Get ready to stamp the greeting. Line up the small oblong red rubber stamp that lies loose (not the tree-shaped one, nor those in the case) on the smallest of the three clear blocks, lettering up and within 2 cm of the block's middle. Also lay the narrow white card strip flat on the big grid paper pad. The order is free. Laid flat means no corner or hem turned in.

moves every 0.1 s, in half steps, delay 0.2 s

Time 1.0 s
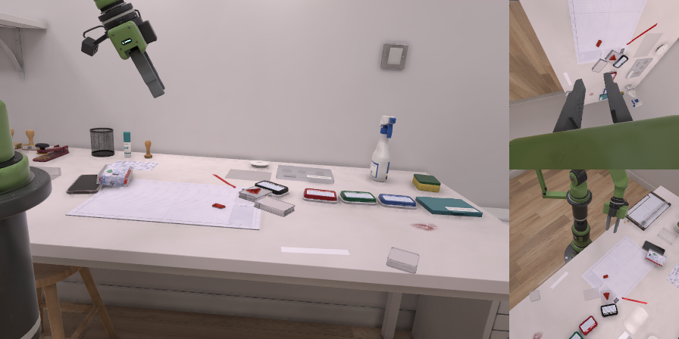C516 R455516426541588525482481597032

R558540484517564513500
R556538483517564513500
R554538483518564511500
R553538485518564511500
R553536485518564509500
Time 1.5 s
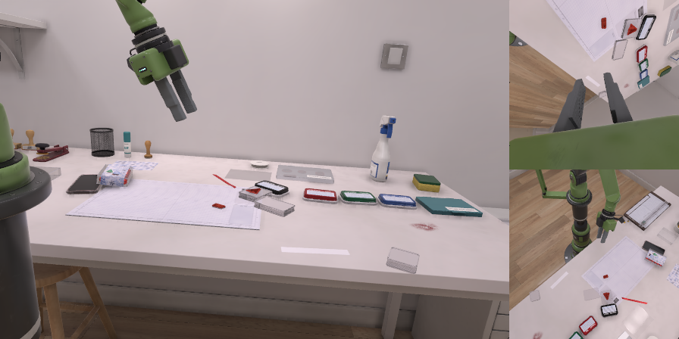C516 R470526422541590514537469588032

R553536485518566509500
R553536485518564509500
R553536487521564507500
R551536486521564505500
R552536484521564505500
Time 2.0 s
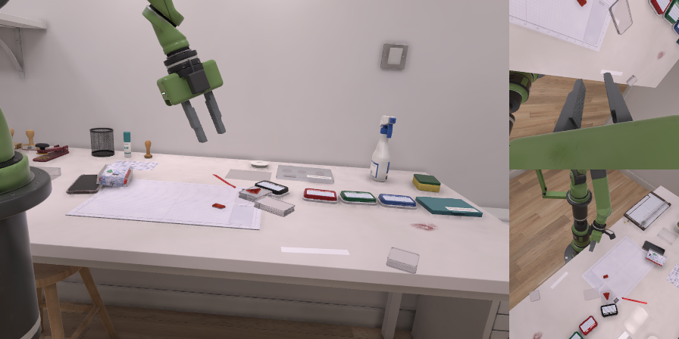C516 R483536418539592506580463548032

R553538485521564505500
R553538485521564505500
R553538485522564504500
R555536485522562504500
R555538485522564504500
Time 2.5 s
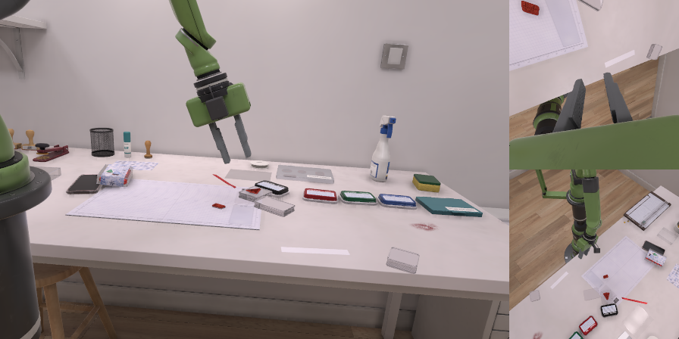C516 R497545414536593502593464492032

R557538486522564502500
R558540484522562502500
R560542484522562502500
R560544484522562502500
R560550484523564500500
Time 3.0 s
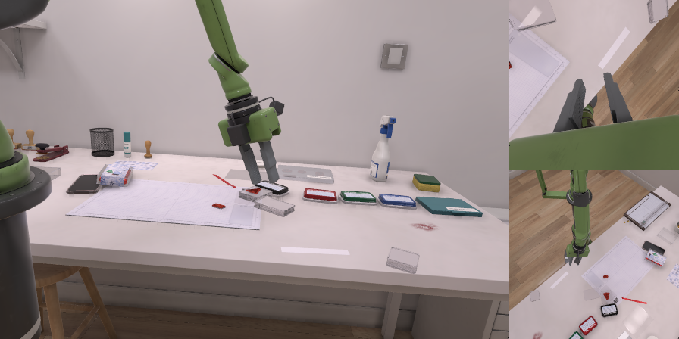C516 R511555410534594501574473438032

R562554483523564500500
R564560483523562500500
R567568482523562500500
R557566486521554499500
R549560488516546500500
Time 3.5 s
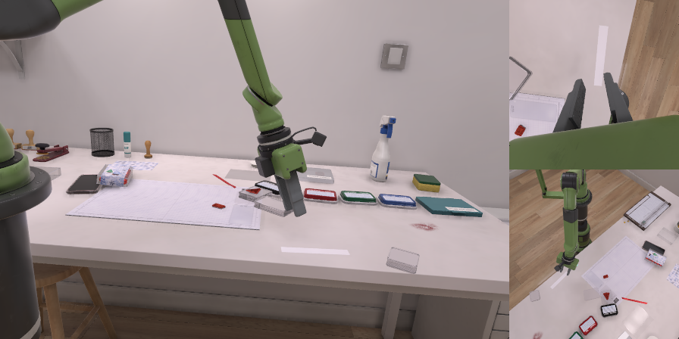C516 R526569406534594500530490405032

R531540491512530501500
R516518496
hold
hold
hold
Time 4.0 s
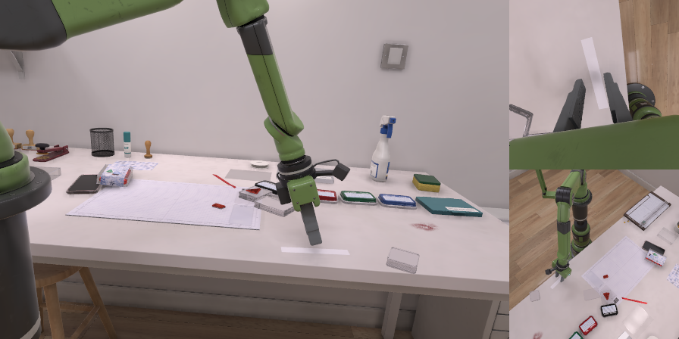C516 R535579404534594501502500400032

hold
R500500500
R502504500
R506508500
R509510498
R509508498
R508508500
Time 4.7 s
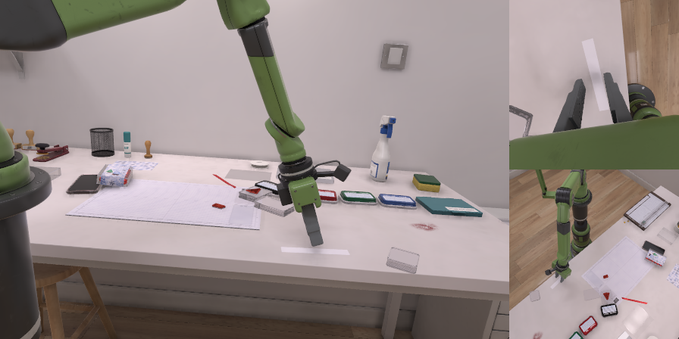C516 R536580404534594501503500400032

R510508501
R510510501
R509510498
R506510500
R504510501
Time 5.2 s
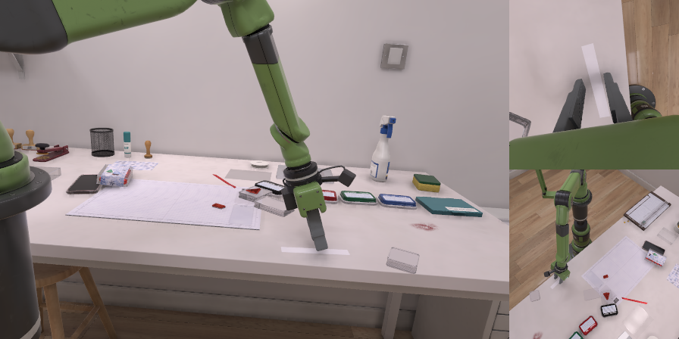C516 R538582404534594501503500400032

R502512500
R500512500
R500512500
R500512500
R500500500
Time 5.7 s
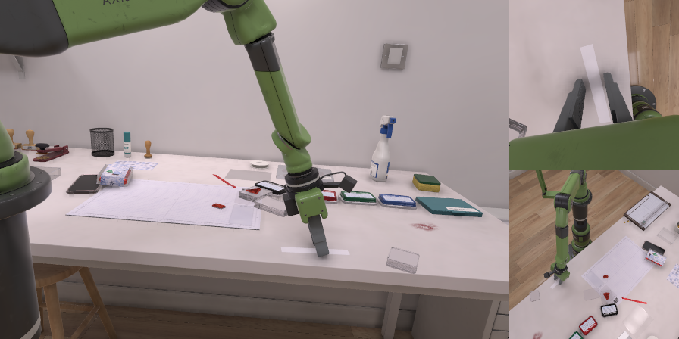C516 R539585404534594501503500400032

hold
hold
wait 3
R500502500
R500506500500500498486
hold
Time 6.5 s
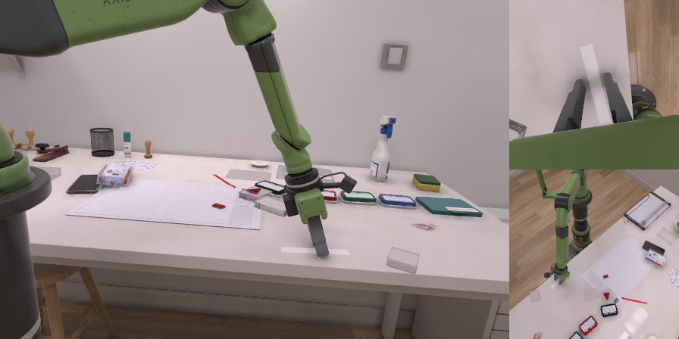C516 R539585404534594501503500400032

R500506500500500500500
hold
hold
R500502502
R500500502
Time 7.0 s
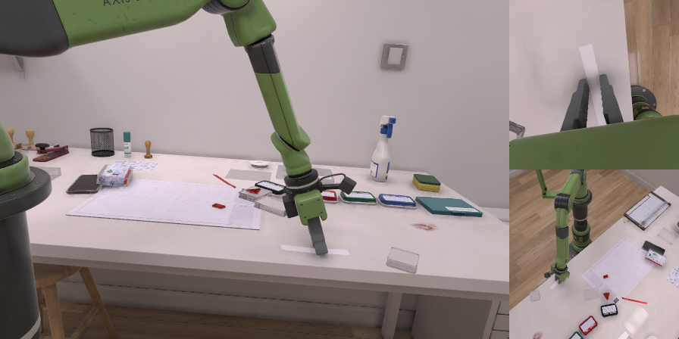C516 R539586404534594501503500400020

R500490502
R500476500
R500458500
R500454500
R500466500
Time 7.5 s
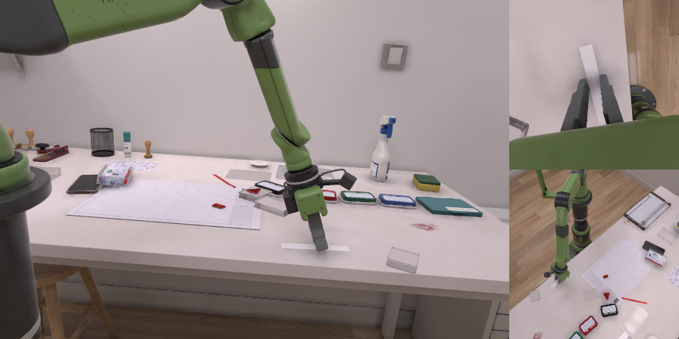C516 R539583404534594501503500400020

R500486500
hold
hold
R474486520500488502500
R446474540499476504500
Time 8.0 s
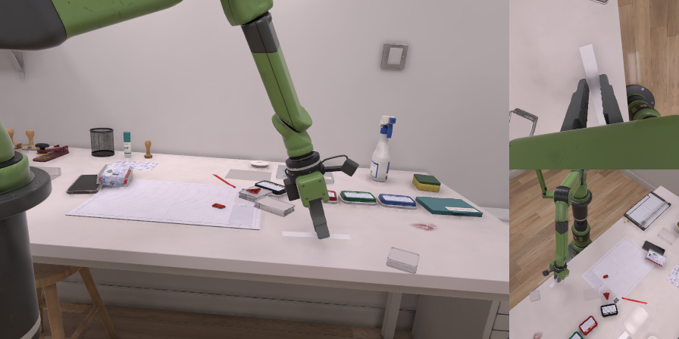C516 R539577404534594501503500400020

R426472555499466506500
R421478558498464508500
R421486560498462508500
R421492560498460508500
R424498557500460508500
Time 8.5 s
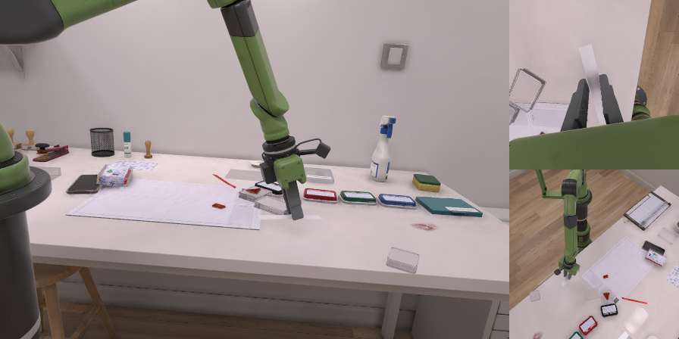C516 R524572415529595507526499403020

R424500555500460506500
R426502555501460504500
R428500554501460504500
R428500554501460504500
R428500554501458502500
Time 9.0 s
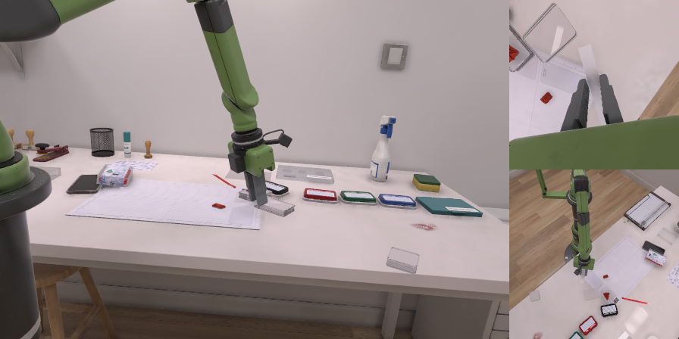C516 R505571429521597515557501418020

R426500553504458501500
R428500554504460499500
R426500555504460499500
R425500557505460497500
R426500555505460497500
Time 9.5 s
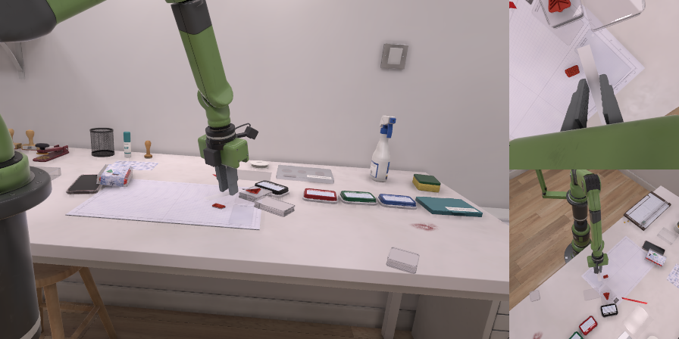C516 R487571442513596523582503443020

R424500557507460496500
R421502560507460496500
R418508564507460496500
R418524564505464495500
R421540560505468497500
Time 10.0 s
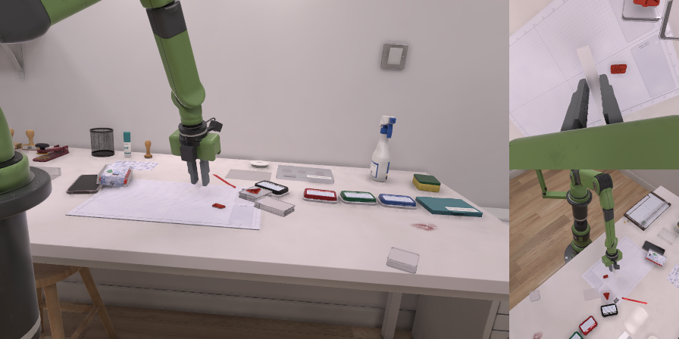C516 R468572457507595532597501474020

R436548548502478499500
R459546533500488500500
R476540521500494500500
R486530513500496500500
R492516506
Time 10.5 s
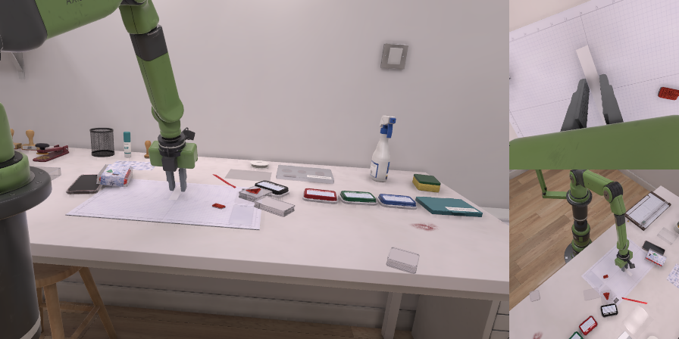C516 R452582468502594534600500494020

R497506503500500502505
R500500502
R500500500500500500500
hold
hold
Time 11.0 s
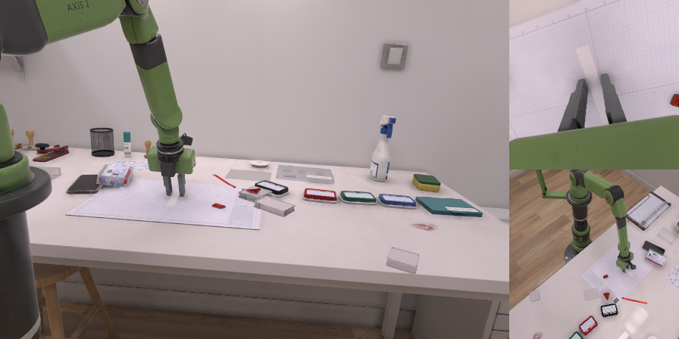C516 R451585469501594534600500495025

hold
R500488500500500500510
R502472499500500500522
R512454495502504499500
R524446488505512497500
R543448478505518495500
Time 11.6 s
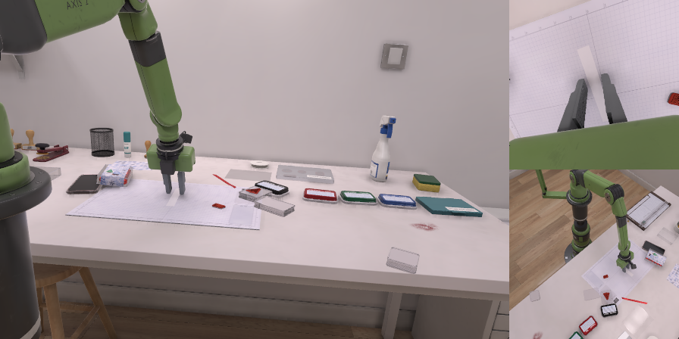C516 R451582469502594534600500496029

R562458466505524495500
R577476456507526496500
R585490452510528494500
R587504452509528496500
R582512453508528502500
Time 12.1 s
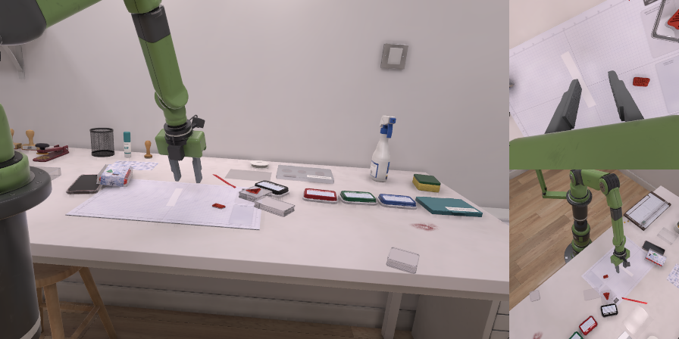C516 R462571463510592538598497480047

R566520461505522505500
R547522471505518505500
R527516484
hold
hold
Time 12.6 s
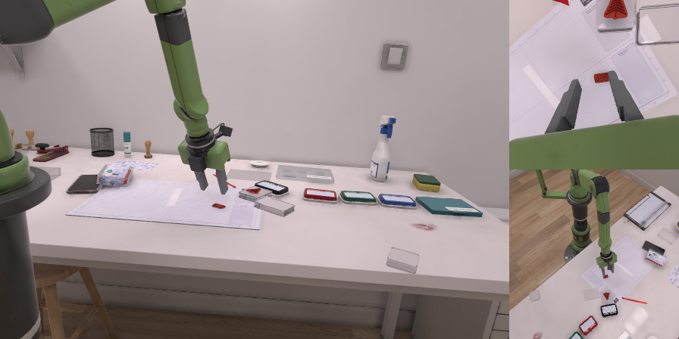C516 R480574453518590540592499460047

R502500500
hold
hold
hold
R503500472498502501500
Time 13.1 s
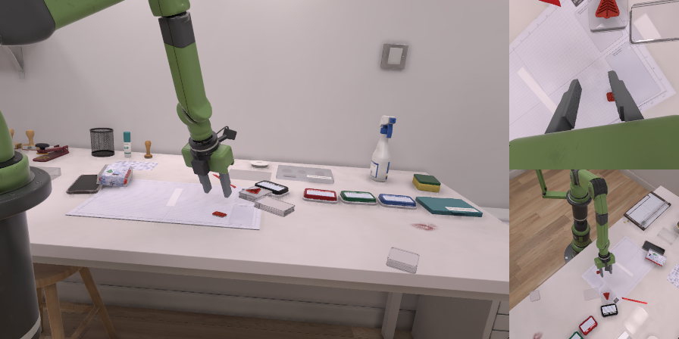C516 R481575453519590540591500458047

R506502444495504503500
R509502434495506503500
R508502444495504503500
R505502464
hold
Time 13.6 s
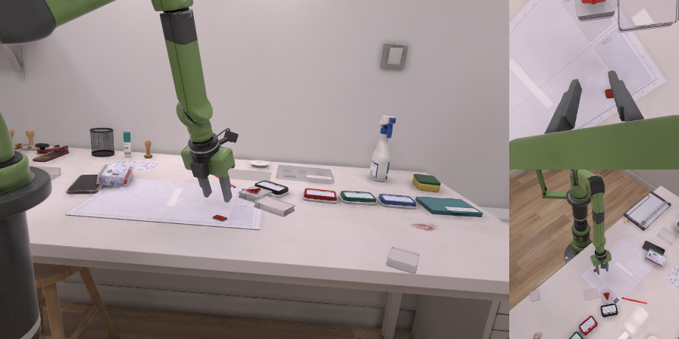C516 R482575444518591538590500456047

hold
hold
R505518489500502500500
R509534480500504500500
R509540480500506500500
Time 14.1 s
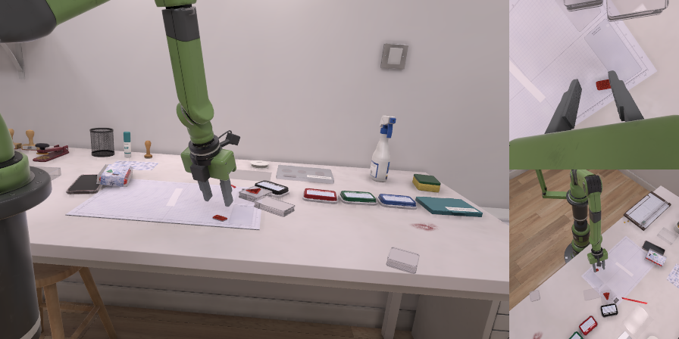C516 R483576440518591536589500455047

R507532489
R503522495
R502514499
R500508500
hold
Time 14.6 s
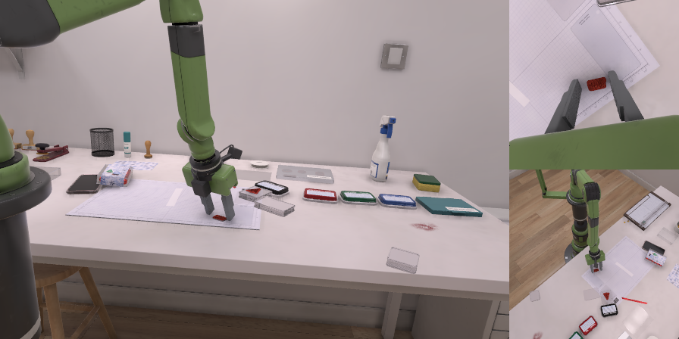C516 R485583436519591536588500453047

hold
hold
R500504502500500500490
R500504502500500500490
R500504500500500500490
R500500500500500500495
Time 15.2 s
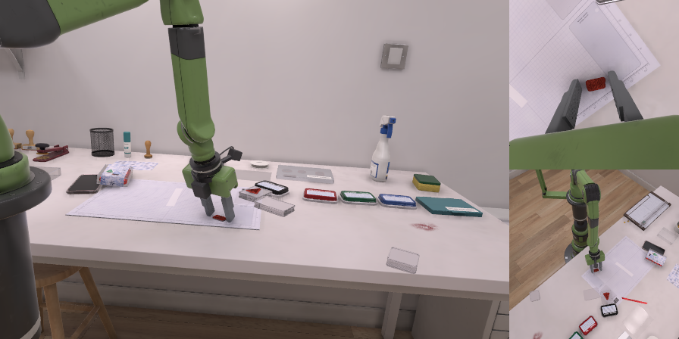C516 R485584436519591536588500453045

hold
hold
R500498500500500500497
R500488500
R500476500
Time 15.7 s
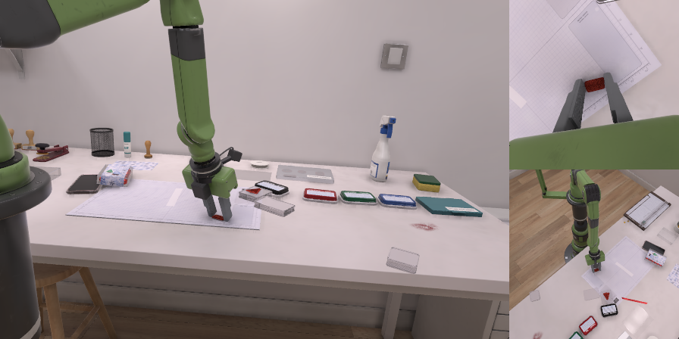C516 R485584436519591536588500453033

R500462500500500500496
R500456500500500500508
R500468500
hold
hold
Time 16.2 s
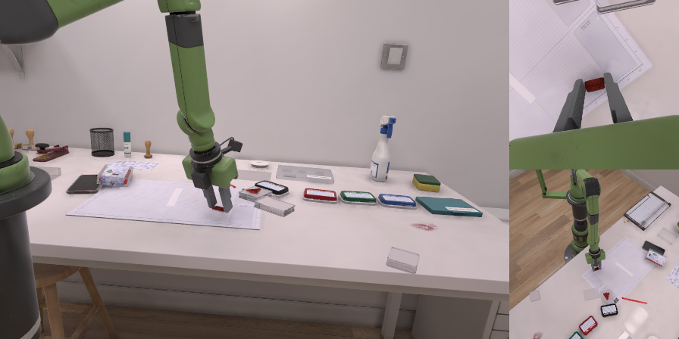C516 R485577436519591536588500453033

R500500500
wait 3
R535496486499504498500
R570492468495508497500
R598490455491512496500
R607492453486512497500
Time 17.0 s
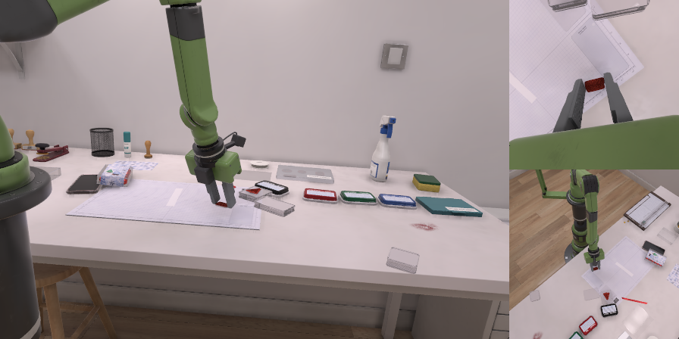C516 R489575434521591535587499451033

R603496454483516504500
R596498454482520512500
R596498454487520517500
R603498452492514516500
R605498453498506510500
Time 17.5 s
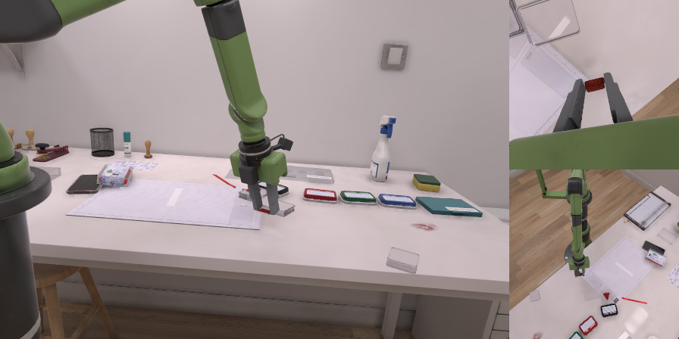C516 R514574423521596520580495440033

R607500453503498505500
R607500453508494502500
R609498452510492501500
R609498452514492495500
R613498453515492491500
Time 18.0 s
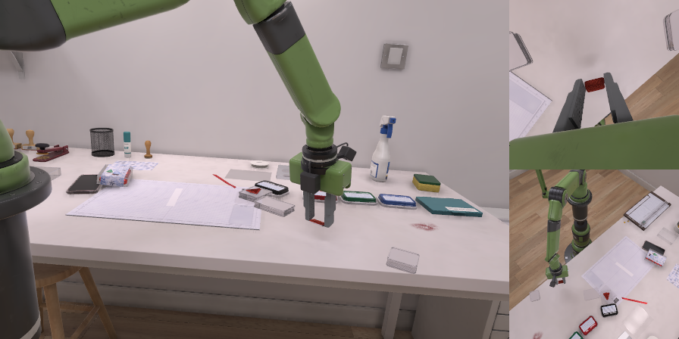C516 R540574411514597521579502439033

R611498454516492487500
R608498456514492485500
R592498462512492485500
R574498469510496486500
R544498482504498491500
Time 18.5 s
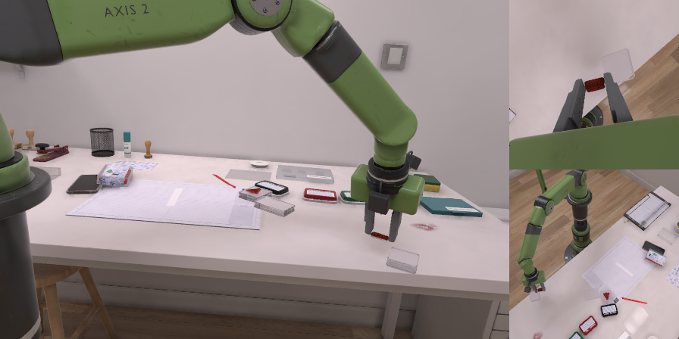C516 R567573400519592534583503445033

hold
hold
hold
hold
hold
R504518507500498500500
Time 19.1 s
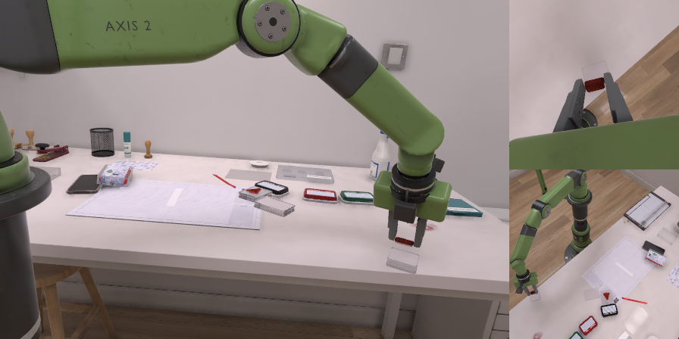C516 R575573397523590537584500446033

R509532515500494500500
R507538514
R506528508500496498500
R503518503
R502510500
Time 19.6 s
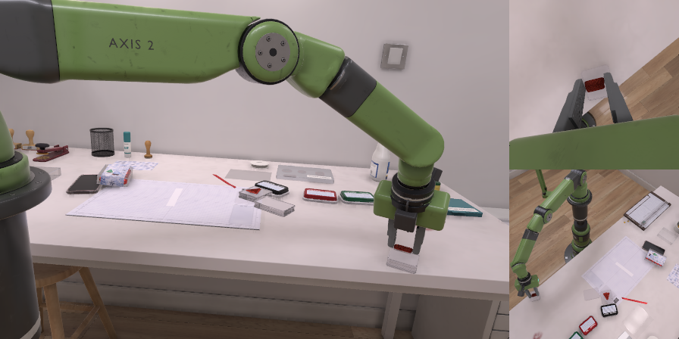C516 R576578399522590537586500449033

hold
R500500500500500500510
R500500500500500500504
hold
hold
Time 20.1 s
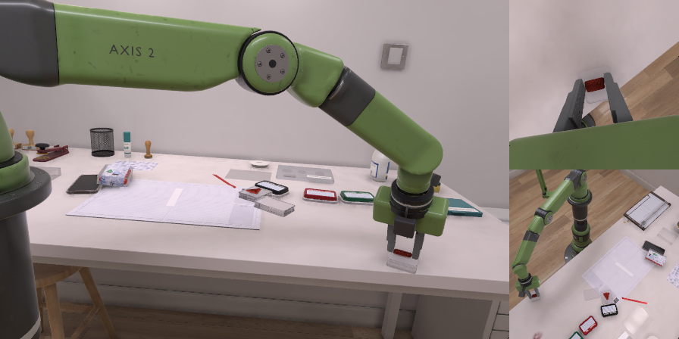C516 R576580399522590538586500449034

hold
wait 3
R500488500500500500510
R500472500500500500533
R492444498
R481424493
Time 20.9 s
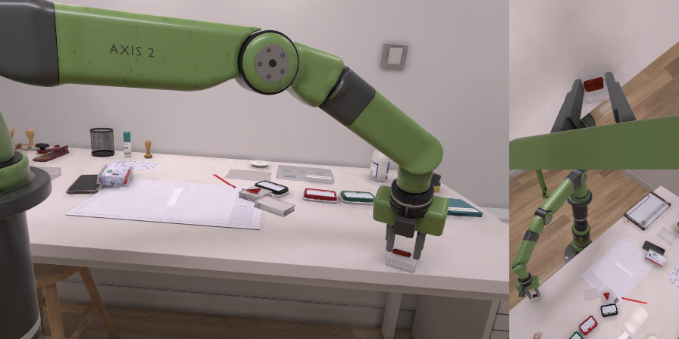C516 R576580399522590538586500449037

R470408488
R461410484
R470442488
R487476495
hold
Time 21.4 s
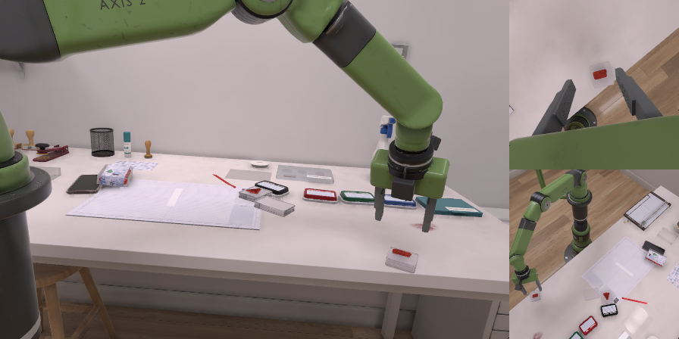C516 R571561397523590538586499449070

hold
hold
hold
hold
hold
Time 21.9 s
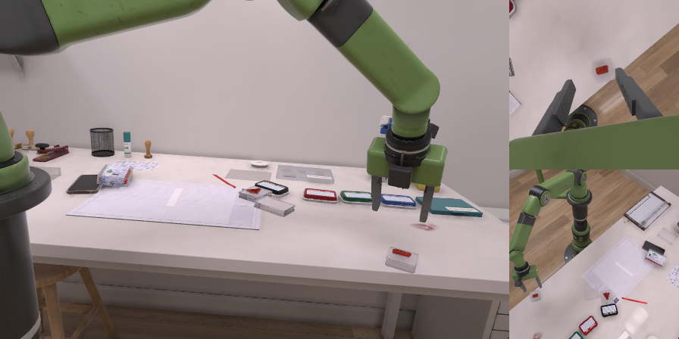C516 R570558396523590538586500449070

hold
hold
hold
hold
hold
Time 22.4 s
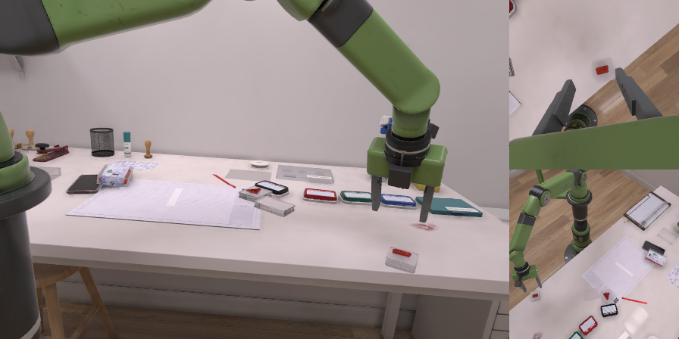C516 R570558396523590538586500449070

done
